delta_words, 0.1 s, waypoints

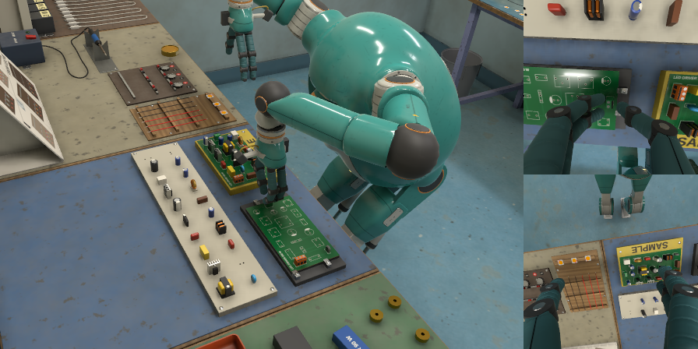R -26 627 1268, 0 100 0, 37 0 -93, 126, tips 0 -75 146, 12 74 147, -12 74 147. L 54 781 940, 1 100 -4, -46 4 89, 16, tips 0 17 146, 12 -16 147, -12 -16 147. Base. Camera 834, 3 61 79, 100 -5 0

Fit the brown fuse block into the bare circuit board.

R right 0 L left 35 up 12 near 1 tipaway 0 open 1t500500500i500500500m500500500 B500500500
